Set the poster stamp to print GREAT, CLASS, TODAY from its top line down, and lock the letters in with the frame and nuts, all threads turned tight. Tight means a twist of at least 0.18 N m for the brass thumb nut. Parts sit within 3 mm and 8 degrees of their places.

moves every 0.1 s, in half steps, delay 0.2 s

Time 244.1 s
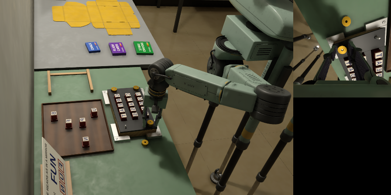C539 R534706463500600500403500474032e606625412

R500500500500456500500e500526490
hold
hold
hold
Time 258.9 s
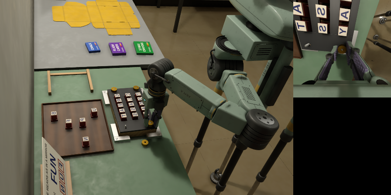C539 R534707463500600500595500531023e604651407

R498500500500536500500
R500500500500500500500
hold
hold
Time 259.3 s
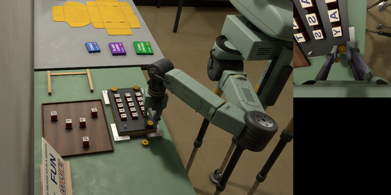C539 R534707463500600500600500507023e604652407

hold
hold
R500500500500500500500
R500498500500510500500
R498498501500522500500
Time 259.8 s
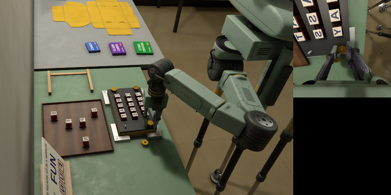C539 R534707463500600500599500513023e604652407

R498498501500524500500
R500498500500518500500
R500498500
R500498500500506500500
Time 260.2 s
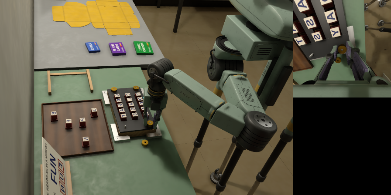C539 R533707463500600500600500500023e604652407

hold
hold
R500498502500502500510
R500498502500502500508
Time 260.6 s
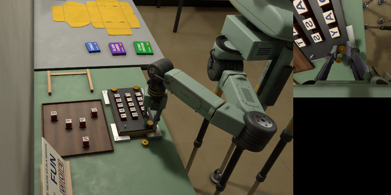C539 R533707463500600500600500499023e604653407

hold
hold
hold
hold
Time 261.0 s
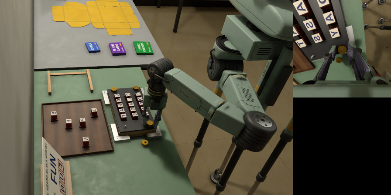C539 R533707463500600500600500498032e603652407

hold
hold
R500502498
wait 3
R500488502
R500476502500498500506
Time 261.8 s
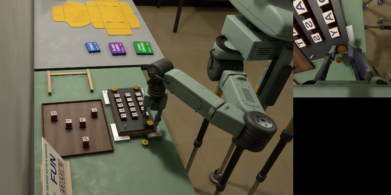C539 R533707463500600500600500498032e604653407

R500470500
R500470498500492500500
R499480494500476500500
R498492489500456500500
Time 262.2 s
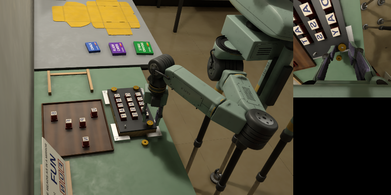C539 R533701463500600500600500501038e603649407

R496498485500434502500
R496500483500418500500
R494500480500406500500
R495500478500404500500
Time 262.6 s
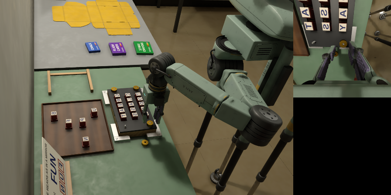C539 R533700460500600500589500545038e606645407

R496500481500402502500e516482504
R497500479500402502500
R495500478500404500500
R494500480500402500500
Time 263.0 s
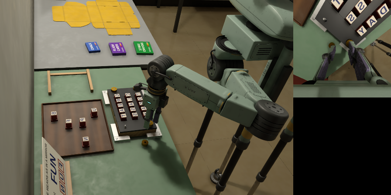C539 R532700455500600500528500596038e609641408

R494500480500400500500
R497500479500404500500
R497502479500402502500
R494504480500404502500
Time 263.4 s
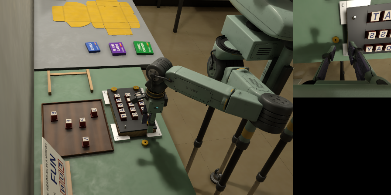C539 R531700451500600500464500593038e611634410

R494516482500412500500
R496530483500420500500
R497536487500436500500
R498536489500456500500
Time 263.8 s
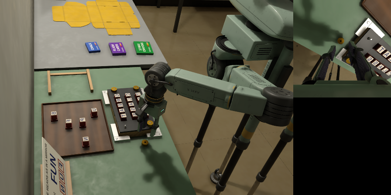C539 R530705446500600500411500545038e612630411

R499528494500474502500
R500518498500488502500
hold
hold
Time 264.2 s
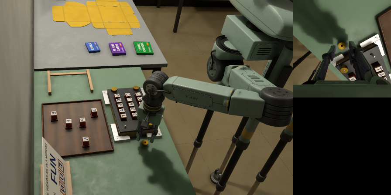C539 R530710445500600500404500529038e612631411

hold
R500500500
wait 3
R500508500
R500516500
R500522500
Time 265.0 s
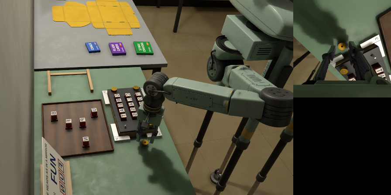C539 R530711445500600500404500529038e611631411

R500524500e499518494
R500520500
R500512500
R500504500
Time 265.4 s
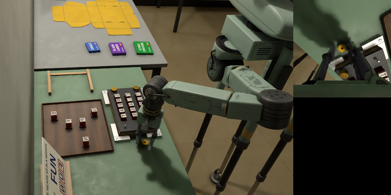C539 R530715445500600500404500529038e611634410

hold
hold
R500500500500500500479
hold
hold
